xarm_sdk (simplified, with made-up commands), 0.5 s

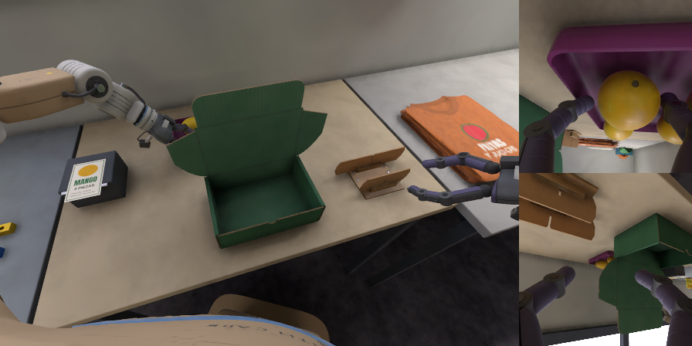R 421 -233 175, 37 69 -62, -88 47 0, 63, tips 0 -40 146, 0 40 147. L 514 297 32, 22 -61 -76, 89 44 -9, 68, tips 0 65 146, 0 -20 147. Base. Head 13 52. Camera 99 16 525, 59 14 -80, 22 -97 0
right.set_servo_cartesian([421.1, -233.2, 175.0, -180.0, 51.8, -117.9])
right.set_gripper_position(427)
right.move_thumb(0.0, -40.3, 146.0)
right.move_index(0.0, 39.7, 146.6)
left.set_servo_cartesian([513.7, 297.3, 31.6, -173.3, 39.7, 120.7])
left.set_gripper_position(459)
left.move_thumb(0.0, 65.2, 145.9)
left.move_index(0.0, -19.5, 146.5)
base.move(0.0, 0.0, 0.0)
head.move(12.9, 52.5)

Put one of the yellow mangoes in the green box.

right.set_servo_cartesian([421.1, -233.1, 175.1, -179.9, 51.8, -117.9])
right.set_gripper_position(431)
right.move_thumb(0.0, -40.5, 146.0)
right.move_index(0.0, 40.4, 146.2)
left.set_servo_cartesian([514.3, 297.0, 31.3, -173.4, 39.8, 120.6])
left.set_gripper_position(300)
left.move_thumb(0.0, 53.4, 148.0)
left.move_index(0.0, -6.2, 141.7)
base.move(0.1, 0.0, 0.0)
